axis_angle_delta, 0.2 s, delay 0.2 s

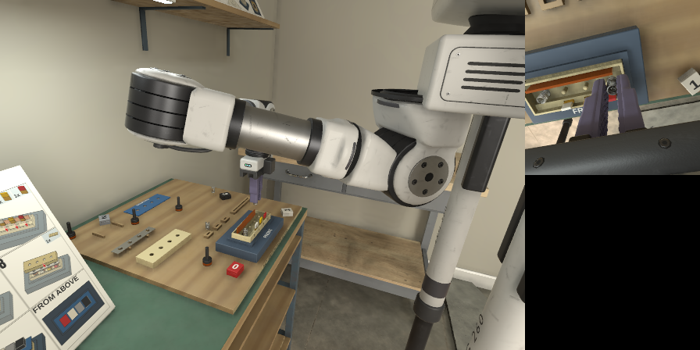R 567 -187 104, 0 0 -100, 1 -100 0, 11. Base. Camera 276 495 450, 35 -87 -36, -92 -39 5

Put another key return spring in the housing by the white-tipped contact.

position: -1.7 6.7 -1.1; rotation: 0.67 0.74 0.05 0.3; gripper: 0.9
base: 0.0 0.0 0.0
